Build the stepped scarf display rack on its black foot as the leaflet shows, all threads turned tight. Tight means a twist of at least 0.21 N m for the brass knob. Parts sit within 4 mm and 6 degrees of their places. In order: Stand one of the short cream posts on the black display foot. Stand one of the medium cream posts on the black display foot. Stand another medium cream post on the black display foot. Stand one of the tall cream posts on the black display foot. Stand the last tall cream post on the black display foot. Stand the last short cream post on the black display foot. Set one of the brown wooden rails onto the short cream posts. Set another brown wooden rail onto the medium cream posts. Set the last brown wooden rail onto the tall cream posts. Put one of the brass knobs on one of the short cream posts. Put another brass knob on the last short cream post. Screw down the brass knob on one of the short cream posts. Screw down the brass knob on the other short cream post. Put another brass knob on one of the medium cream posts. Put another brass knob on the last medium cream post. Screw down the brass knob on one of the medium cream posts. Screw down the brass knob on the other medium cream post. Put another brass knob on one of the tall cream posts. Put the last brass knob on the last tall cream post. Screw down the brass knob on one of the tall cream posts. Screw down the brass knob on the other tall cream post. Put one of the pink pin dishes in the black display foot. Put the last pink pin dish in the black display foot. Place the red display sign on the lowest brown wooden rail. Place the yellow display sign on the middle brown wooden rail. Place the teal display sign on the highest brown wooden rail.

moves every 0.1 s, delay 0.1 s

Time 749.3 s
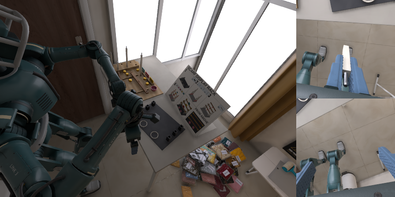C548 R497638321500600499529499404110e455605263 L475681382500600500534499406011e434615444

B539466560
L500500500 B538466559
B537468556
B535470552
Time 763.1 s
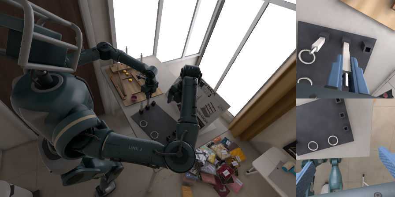C548 R547638359500600499563499422110e530605290 L516684418501600499575500566011e446617446

hold
hold
L500497500
L500485500
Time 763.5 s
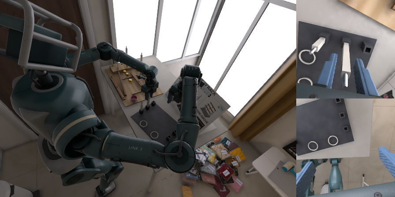C548 R547638359500600499563499422110e530605290 L516684418500600499575501566030e447617445

L500471500
L501464500
L500465501
L499476503
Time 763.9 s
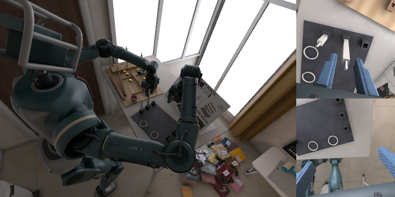C548 R547638359500600499563499422110e530605290 L516674418500600499575501566030e446612446

L496488507
L485495520499501500500
L475495535499502500500
L470496544500502500500
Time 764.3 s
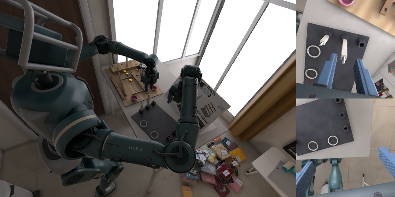C548 R547638359500600499563500422110e530605290 L513667422500600498575501566030e442608449

L468498545500502500500e464494530
L468500545500503500500
L468500545500503501500
L467500546500502501500
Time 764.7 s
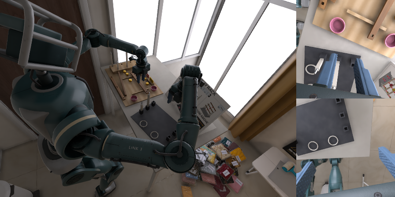C548 R547638359500600499563499422110e530605290 L499666441501600498578500563030e426606463

L468500546500502501500
L468499545500503500500
L468499545500503500500
L468499545501503501500
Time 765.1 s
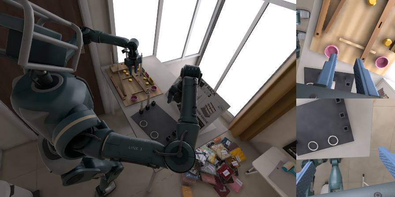C548 R547638359500600499563499422110e530605290 L485666461501600498580500560030e410607471

L468500546501502501500
L468500546500502500500
L468500546500502500500e472499504
L468499545500503501500e475499502
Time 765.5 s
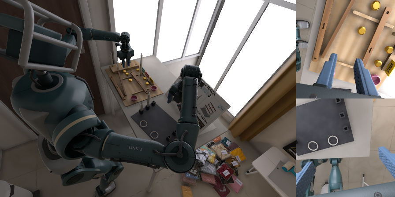C548 R547638359500600499563499422110e530605290 L471665481501600499582500557030e396609475

L469498545500503501500
L469499545500502500500
L468500546501502500500
L468500546501503500500
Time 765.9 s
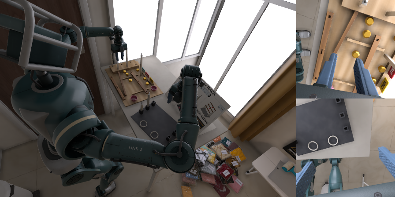C548 R547638359500600499563499422110e530605290 L457665501500600498584501554030e387610475

L468499545
L468499545500502500500
L469499544501503501500
L474501537501503501500
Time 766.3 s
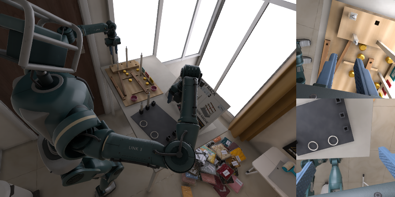C548 R547638359500600499563499422110e530605290 L443665520501600499586500551030e383611476

L481502528
L490501515
L497500505
hold
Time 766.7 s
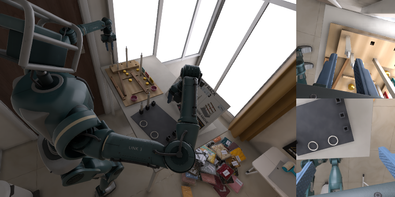C548 R547638359500600499563499422110e530605290 L434665533500600499587501548030e386612476

hold
L503512501501503499500
L504524501501505499500
L503531501
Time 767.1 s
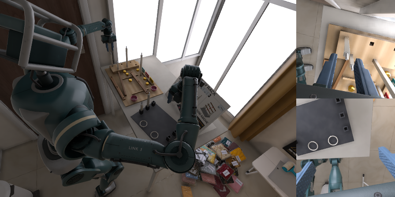C548 R547638359500600499563499422110e530605290 L435669533501600500589499546030e386613476

L501531500e501509500
L500529500e502508500
L500523500
L500513500
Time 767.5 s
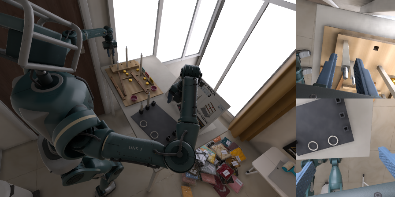C548 R547638359500600499563499422110e530605290 L435681533501600500590499544030e387617476

L500504500
hold
L500500500500500499470
L500500500
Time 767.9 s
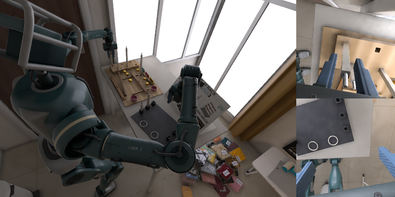C548 R547638359500600499563499422110e530605290 L435683533501600500590499545030e387619476

hold
hold
hold
hold
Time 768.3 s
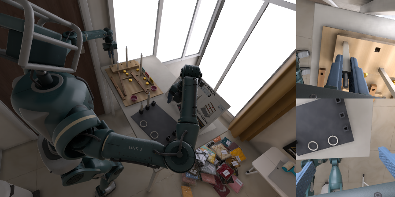C548 R547638359500600499563499422110e530605290 L435684533502600500590499545011e386619476

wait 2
R490500492 L500480500
R480500484 L501462500
R472499477 L504456495500499500500
R470500475 L508460489
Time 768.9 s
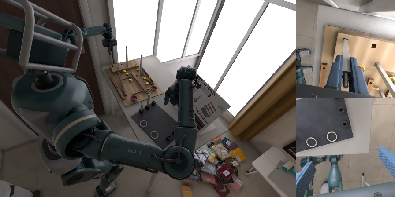C548 R542638355500600499563499422110e529606286 L435673533502600500589499545011e386616476

R475500479 L512458484500498501500
R483500486 L516455479500496500500
R491500493500500501500 L521463472500495500500
L525477465499495500500
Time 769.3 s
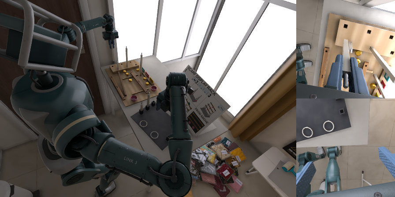C548 R532638347501600500563499422110e526607277 L441655525501600501587498549011e385608475

L528496460499494500500
L530512458499493500500e504499500
L530520457499493500500e507501500
L530521457500494500500e510503500
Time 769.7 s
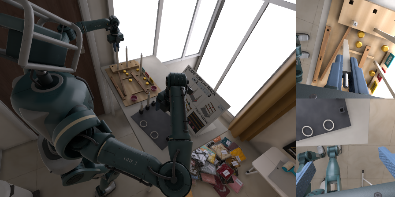C548 R532638347500600500563500422110e526607277 L454655508501600500582500557011e386606475

L530522456500494500500e513506500
L530522457499493500500e517504499
L529522458499493500500
L528521460500494500500
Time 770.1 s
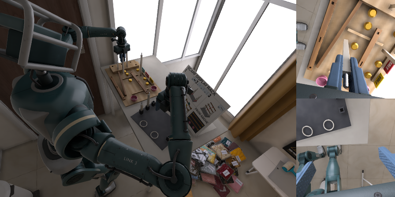C548 R532638347500600499563500422110e526607277 L467664489500600500576500565011e392608475

L523517467500495499500
L515511477500496499500
L507505488
hold
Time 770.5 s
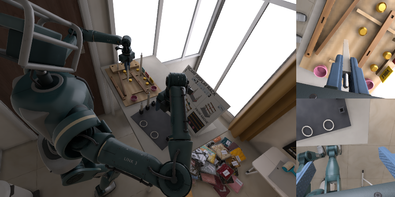C548 R532638347500600499563500422110e526607277 L475671476501600500572499570011e400610474

L500500500
hold
B500500499
B503496490
B509489475
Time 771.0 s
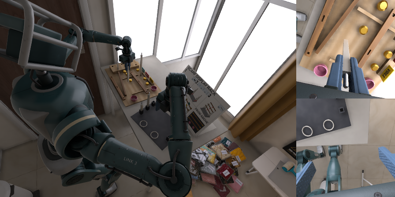C548 R532638346500600499562500422110e526607277 L476671476501600500572499569011e400610474

B515481458
B519475445
B521470437
B522469434
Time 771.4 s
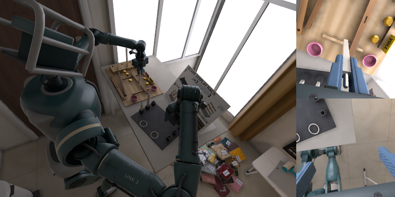C548 R542638327500600499551500414110e526607262 L504671463501600499581500559011e424610472

B521471437
B519475445
B515481458
B509489474
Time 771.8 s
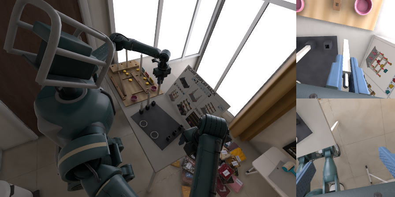C548 R551638299500600500535500406110e523607237 L538671440501600500590500543011e462610463

hold
hold
hold
hold
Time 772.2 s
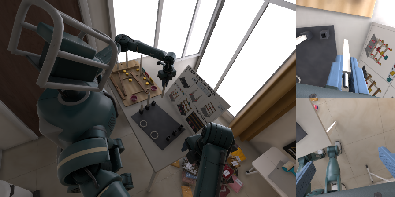C548 R551638295500600500532500405110e522607231 L542671436501600499591499541011e471610459

hold
hold
L500500500
hold
hold
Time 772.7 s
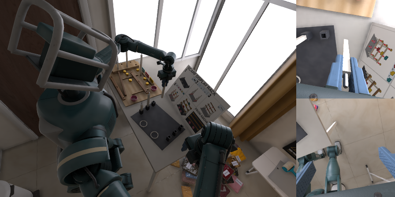C548 R551638295500600500532500405110e522607231 L542671436501600499591499541011e471610460

hold
L504499486500498500500
L508499470500496500500
L511498457500495500500
L513498451500494500500
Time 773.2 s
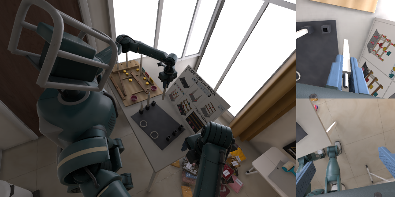C548 R551638295500600499532500405110e522607231 L544671430501600499590500544011e474610457

L514498449500494500500
L514498449500493500500
L514498449499493500500
L513498448499494500500e526496468
